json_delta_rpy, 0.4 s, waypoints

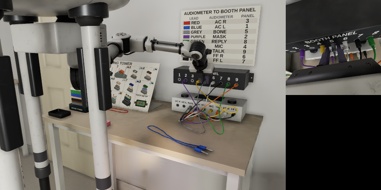R 824 -248 196, 68 2 -74, 3 -100 0, 23. Base. Camera -361 -603 438, 82 51 -26, 52 -85 -1

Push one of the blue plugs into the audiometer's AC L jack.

{"arm": {"position": {"x": -33.0, "y": -5.4, "z": 24.2}, "rotation": {"roll": -0.2, "pitch": 0.2, "yaw": -5.5}}, "base": {"forward": 0.1, "left": 0.0, "turn_left": 0.0}}
